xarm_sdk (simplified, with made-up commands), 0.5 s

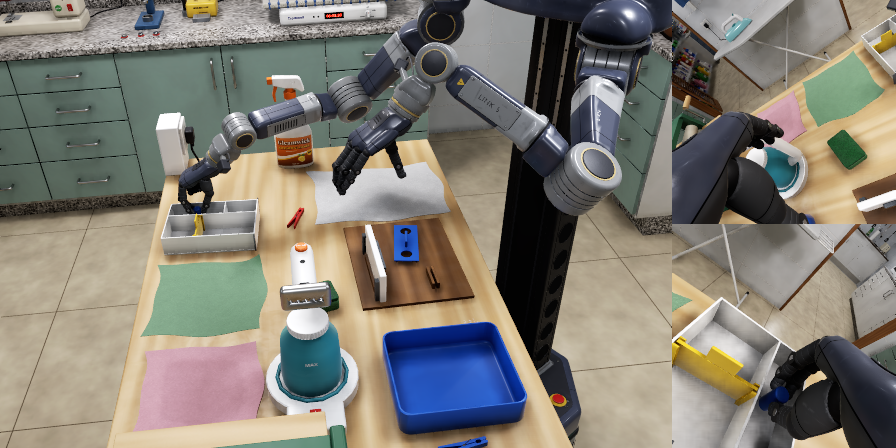R 622 -496 47, 5 -3 -100, 79 -61 6, 9, tips 15 35 124, 24 60 125, 6 57 125, -10 43 56, -22 42 51. L 515 30 322, 0 1 -100, -90 43 1, 96, tips 15 12 123, 21 -106 124, 4 -106 125, -13 -107 122, -28 -104 102. Base. Camera 1206 806 936, -51 -65 -57, -77 64 -4
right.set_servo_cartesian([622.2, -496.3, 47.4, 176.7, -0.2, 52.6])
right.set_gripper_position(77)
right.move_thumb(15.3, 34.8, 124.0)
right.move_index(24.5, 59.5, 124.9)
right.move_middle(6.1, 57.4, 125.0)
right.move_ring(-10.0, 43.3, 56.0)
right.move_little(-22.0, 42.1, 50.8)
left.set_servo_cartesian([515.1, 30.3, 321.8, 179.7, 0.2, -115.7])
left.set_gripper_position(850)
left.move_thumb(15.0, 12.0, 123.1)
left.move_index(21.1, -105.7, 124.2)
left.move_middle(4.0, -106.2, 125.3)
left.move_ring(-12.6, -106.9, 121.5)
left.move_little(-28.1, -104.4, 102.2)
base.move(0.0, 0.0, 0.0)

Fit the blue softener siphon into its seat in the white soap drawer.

right.set_servo_cartesian([621.9, -495.2, 33.9, 177.0, -0.2, 52.6])
right.set_gripper_position(0)
right.move_thumb(17.0, 51.8, 118.0)
right.move_index(21.9, 50.9, 121.2)
right.move_middle(5.4, 48.9, 121.3)
right.move_ring(-10.2, 42.8, 55.7)
right.move_little(-21.6, 42.1, 50.7)
left.set_servo_cartesian([515.6, 30.2, 321.8, 179.6, 0.3, -115.7])
base.move(0.1, 0.0, 0.0)
